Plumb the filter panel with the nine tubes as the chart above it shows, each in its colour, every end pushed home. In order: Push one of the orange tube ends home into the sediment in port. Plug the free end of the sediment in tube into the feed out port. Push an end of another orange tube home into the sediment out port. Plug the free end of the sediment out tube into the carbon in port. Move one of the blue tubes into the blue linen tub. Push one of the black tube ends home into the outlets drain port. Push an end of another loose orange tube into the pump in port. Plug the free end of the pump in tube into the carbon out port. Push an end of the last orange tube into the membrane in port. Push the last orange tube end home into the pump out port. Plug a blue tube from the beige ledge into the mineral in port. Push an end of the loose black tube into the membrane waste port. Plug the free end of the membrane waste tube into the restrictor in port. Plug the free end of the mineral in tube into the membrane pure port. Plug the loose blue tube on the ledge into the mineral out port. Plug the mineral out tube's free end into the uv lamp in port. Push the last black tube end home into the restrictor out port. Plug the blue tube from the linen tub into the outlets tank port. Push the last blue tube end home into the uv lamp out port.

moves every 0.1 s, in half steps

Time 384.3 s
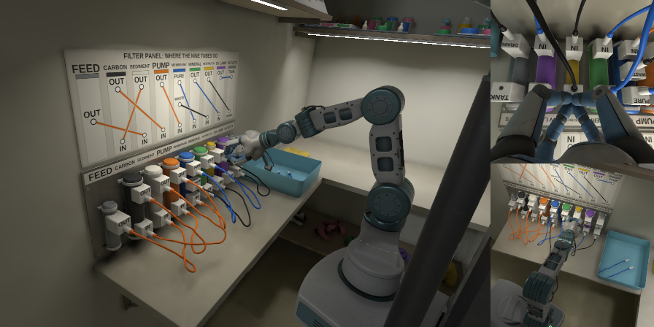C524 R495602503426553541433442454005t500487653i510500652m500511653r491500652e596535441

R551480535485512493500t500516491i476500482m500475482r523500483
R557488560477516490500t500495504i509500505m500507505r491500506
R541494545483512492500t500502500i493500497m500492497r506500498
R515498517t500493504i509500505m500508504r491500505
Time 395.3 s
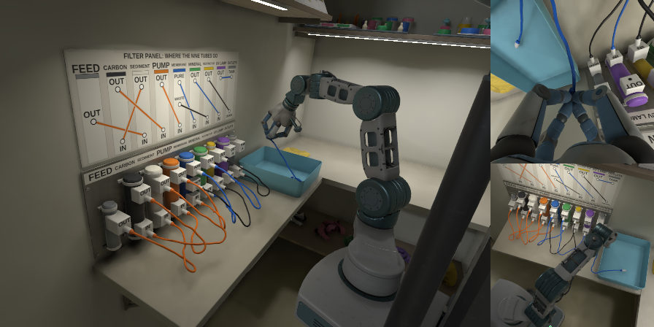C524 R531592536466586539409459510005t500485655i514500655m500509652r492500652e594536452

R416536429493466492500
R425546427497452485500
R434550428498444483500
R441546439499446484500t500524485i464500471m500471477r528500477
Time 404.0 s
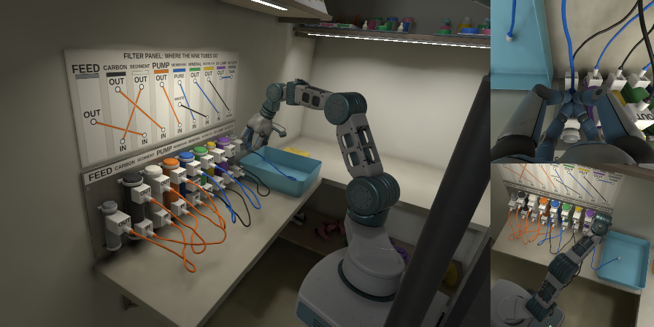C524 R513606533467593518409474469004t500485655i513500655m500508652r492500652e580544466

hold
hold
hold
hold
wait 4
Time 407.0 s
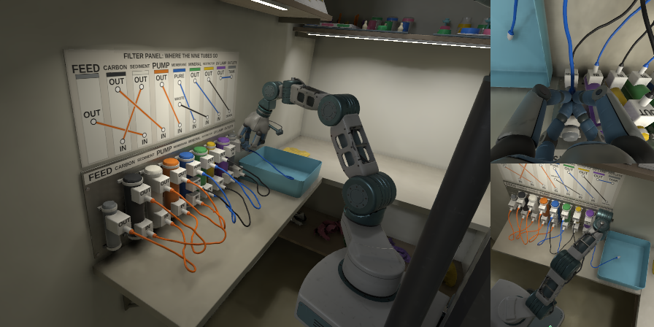C524 R510605535469594517408475469005t500485655i513500655m500508652r492500652e576546469

R495500504514500524500
R499500502518500532500
R497498500520500533500
R494498501520500533500
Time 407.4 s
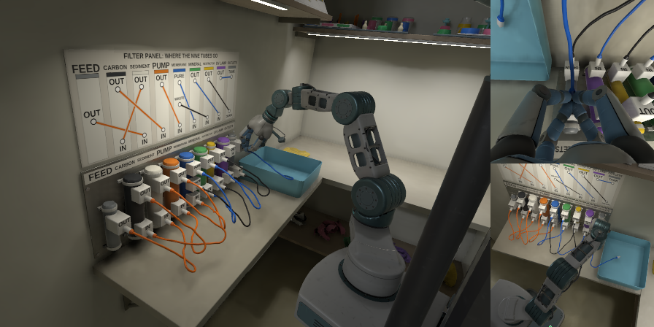C524 R510606535452584526414462466005t500485655i513500655m500508652r492500652e586542463

R493496502521500534500
R492496504521500534500
R489496504521500534500
R488498506521498534500
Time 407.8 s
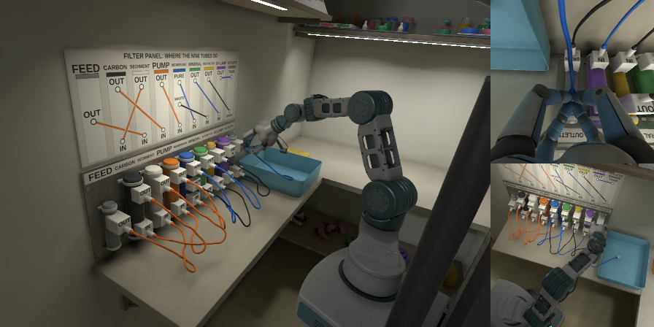C524 R511606535435566537424448460005t500485655i514500656m500508652r492500652e595540458

R486498505521498534500
R485500506521500534500e516516505
R485500506521500534500e513520510
R478498508514500524500
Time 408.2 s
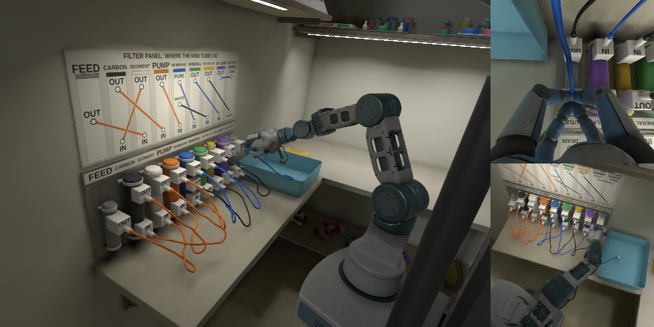C524 R512606534423545544437439452005t500484655i514500656m500508652r492500652e600542457

R467494513
R462494513502498501500
R459492514498498496500
R462494513498498493500
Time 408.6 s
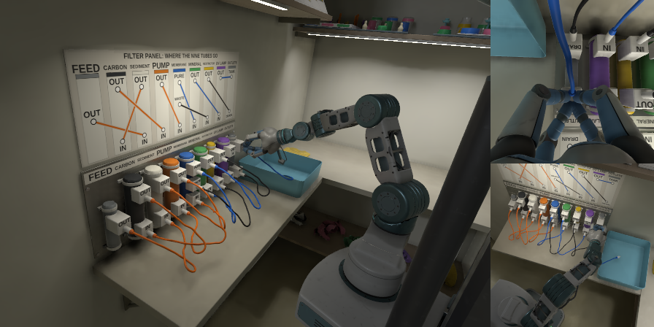C524 R510605535423546544437439453005t500484655i514500656m500508652r492500652e599542458

R468496508498500493500
R474496508498500496500
hold
hold
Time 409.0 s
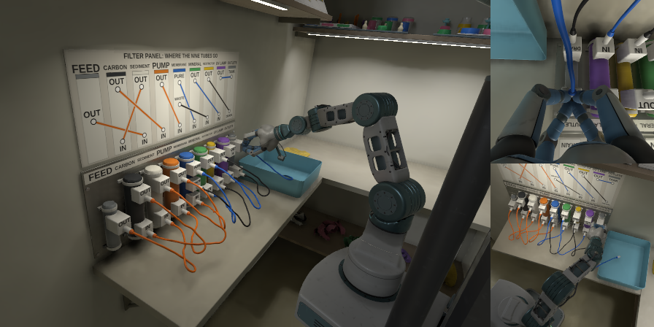C524 R509605535426552543433441455005t500484655i514500656m500508652r492500652e597541458

hold
hold
R482500504
R490500503502498501500i455500457m500464465r536500465
R497502500500500500500t500522485i465500472m500474478r526500478
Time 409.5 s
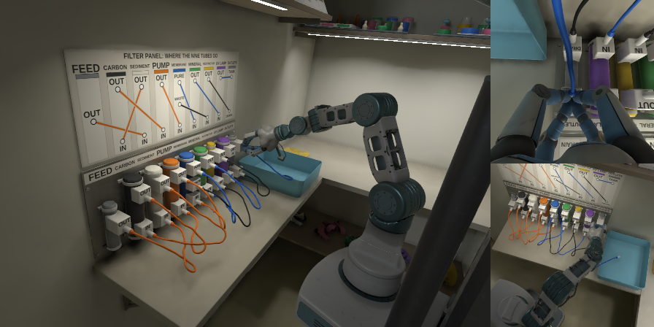C524 R509605535426552542433441455005t500484655i514500656m500508652r492500652e597541458

R502502497t500503497i491500493m500499497r501500497
R506502495t500488502i513500501m500519505r481500505
R509502495500500500500t500486503i517500502m500520506r479500506
R513502493t500485503i520500503m500517505r482500505
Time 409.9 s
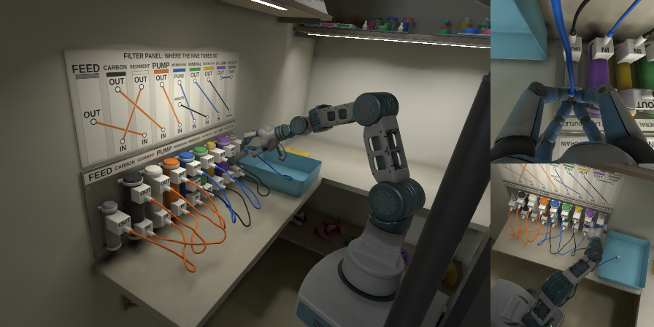C524 R511605535426552543433441455025t500475656i521500656m500519655r482500654e598541457

R511496496t500491502m500513503r486500503
R508496496t500498500i503500501m500509502r490500502
R508500496502500504500t500505500i496500500m500500501r499500501
R506506495506502512500t500510496i485500494m500484494r515500494
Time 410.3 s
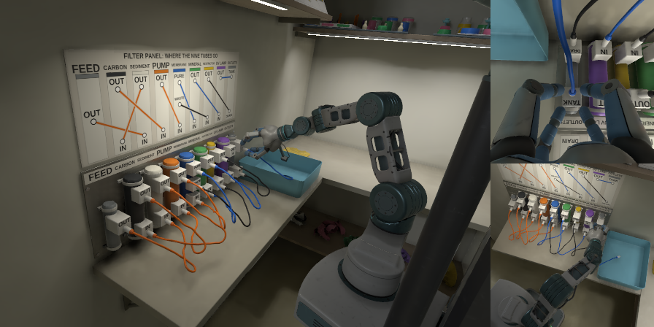C524 R513605534425551543433441455043t500469658i531500658m500532658r468500658e600540456

R506514495508502519500t500504500i496500500m500496500r504500500
R505516496508502522500t500512495i482500492m500481492r519500492
R504514498508502522500t500497502i504500502m500503502r497500502
R501510498506502515500t500497501i505500502m500506502r495500502
